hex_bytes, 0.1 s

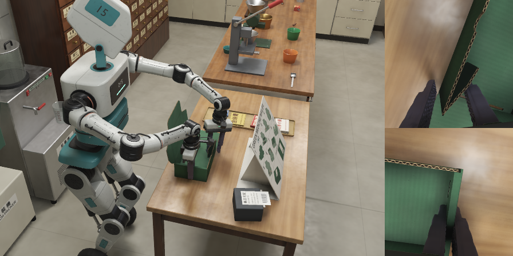R 21 1208 1347, 1 100 0, -23 0 -97, 9. L 130 1210 1533, -10 99 -7, -95 -12 -28, 44. Base. Camera 2033, 1 58 82, 100 -2 0

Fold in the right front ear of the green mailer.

800800800800800800FF782A80A80681F7D1690A86800800800
